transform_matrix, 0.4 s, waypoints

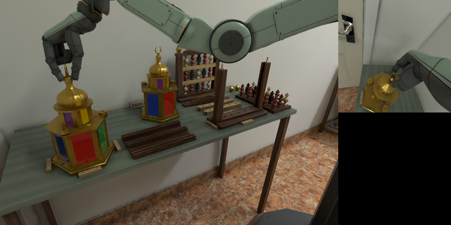R 853 -212 276, 5 19 -98, 97 -23 0, 2, tips 10 40 149, 30 68 151, 8 54 84, -13 50 75. Base. Camera 679 383 423, -16 -89 -43, -98 19 -1
matrix: 0.228 0.973 0.046 0.853 0.955 -0.232 0.186 -0.212 0.192 0.001 -0.981 0.276; gripper: 0.002; thumb: 0.010 0.040 0.149; index: 0.030 0.068 0.151; middle: 0.008 0.054 0.084; ring: -0.013 0.050 0.075
base: 0.000 0.000 0.000

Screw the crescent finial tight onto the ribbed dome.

matrix: 0.229 0.972 0.045 0.853 0.955 -0.233 0.186 -0.212 0.191 0.000 -0.982 0.276; gripper: 0.000; thumb: 0.024 0.049 0.146; index: 0.023 0.061 0.147; middle: 0.008 0.054 0.083; ring: -0.013 0.050 0.074
